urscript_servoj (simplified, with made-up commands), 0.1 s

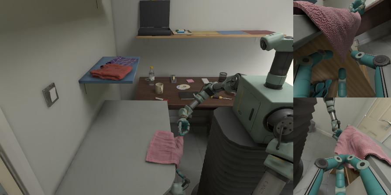R joints 15 61 -58 88 -31 66 120, 349 -215 755, 18 98 -9, 98 -18 0, 0, tips 0 0 145, 2 9 149, -11 0 148. L joints 31 32 -77 64 -21 61 113, 428 37 683, 17 -99 -1, -99 -17 0, 44, tips 0 30 146, 26 -15 147, -26 -15 147. Torso joints 321. Base. Camera 521 699 1543, 7 -88 -48, -100 -7 -2
right: servoj([0.2567, 1.0661, -1.0120, 1.5353, -0.5400, 1.1605, 2.0988])
right: rq_move(255)
right: set_thumb([0.000, 0.000, 0.145])
right: set_index([0.002, 0.009, 0.149])
right: set_middle([-0.011, 0.000, 0.148])
left: servoj([0.5391, 0.5637, -1.3420, 1.1239, -0.3664, 1.0728, 1.9714])
left: rq_move(176)
left: set_thumb([0.000, 0.030, 0.146])
left: set_index([0.026, -0.015, 0.147])
left: set_middle([-0.026, -0.015, 0.147])
set_torso([0.321])
set_base([0.000, 0.000, 0.0000])

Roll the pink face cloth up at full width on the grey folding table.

right: rq_move(203)
right: set_thumb([0.000, 0.017, 0.133])
right: set_index([-0.024, -0.014, 0.125])
right: set_middle([0.020, -0.011, 0.127])
left: servoj([0.5389, 0.5632, -1.3418, 1.1301, -0.3645, 1.0647, 1.9752])
left: rq_move(190)
left: set_thumb([0.000, 0.027, 0.145])
left: set_index([0.020, -0.012, 0.145])
left: set_middle([-0.021, -0.012, 0.145])
set_base([0.000, 0.000, 0.0001])
